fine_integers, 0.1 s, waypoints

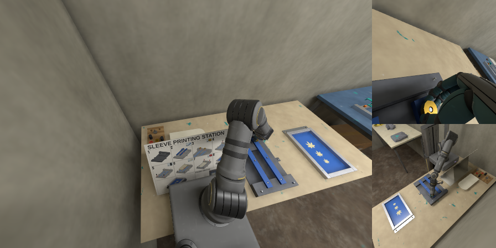R 342 -396 57, 0 0 -100, 48 -87 0, 17, tips 12 23 104, 21 51 105, 4 55 105. Base. Camera 15 141 736, 62 -14 -77, -22 -98 0
34177,-39615,5651,-30407,-7855,21,1712,1183,2317,10410,2066,5075,10479,389,5503,10498,0,0,0

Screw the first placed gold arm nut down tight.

34098,-39729,5632,-30418,-7836,41,203,1780,6163,8317,1634,2689,9214,399,4068,9869,-8,-6,-2
